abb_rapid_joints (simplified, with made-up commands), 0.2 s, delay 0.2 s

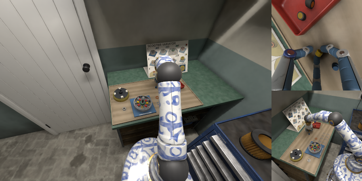R joints 6 44 -9 78 -11 45 -130, 652 -180 27, 19 -28 -94, -54 77 -34, 23, tips 0 -19 147, 17 9 146, -17 10 147. Torso joints 480. Base. Head -8 47. Camera 19 140 645, 68 -10 -73, -14 -99 0
MoveAbsJ [5.6,43.8,-9.3,77.6,-10.5,44.9,-130.1], v10, fine, tool0;
g_MoveTo 22.8;
Set_thumb [0.0,-19.1,146.7];
Set_index [17.4,9.2,146.5];
Set_middle [-16.8,9.6,146.5];
Set_torso [480.0];
Set_base [0.0,0.0,0.0];
Set_head [-8.2,46.6];

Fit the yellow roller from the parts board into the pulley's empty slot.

MoveAbsJ [5.6,43.4,-9.2,77.2,-10.6,45.6,-130.3], v10, fine, tool0;
g_MoveTo 13.9;
Set_thumb [0.0,-13.9,146.7];
Set_index [13.3,7.2,146.5];
Set_middle [-12.9,7.7,146.5];
Set_base [0.1,-0.1,0.0];
Set_head [-8.3,46.7];
